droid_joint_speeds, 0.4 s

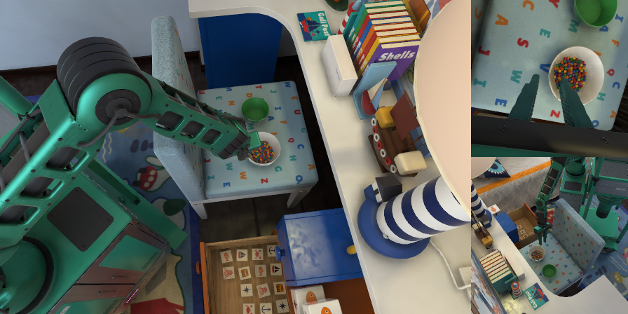R joints -78 57 -11 100 -20 7 -66, 417 599 582, -10 31 -95, 59 78 20, 36. Camera 668 239 1544, -25 31 -92, 79 62 -1

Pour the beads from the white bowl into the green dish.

[0.00, 0.04, 0.01, -0.03, 0.00, -0.01, 0.00, 0.72]
